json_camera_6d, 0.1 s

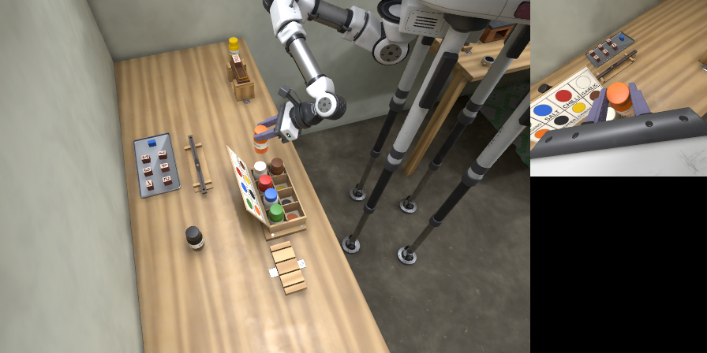R -13 -130 1014, -80 21 56, 18 -80 57, 36. Base. Camera 1755, 0 -57 -82
{"arm": {"position": [-0.013, -0.130, 1.014], "rotation": [-0.573, -0.555, -0.603, 0.184, -0.804, 0.565], "gripper": 0.036}, "base": [0.000, 0.000, 0.000]}

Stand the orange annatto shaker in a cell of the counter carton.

{"arm": {"position": [0.012, -0.093, 0.979], "rotation": [-0.583, -0.493, -0.646, 0.054, -0.817, 0.574], "gripper": 0.000}, "base": [0.000, 0.000, 0.000]}
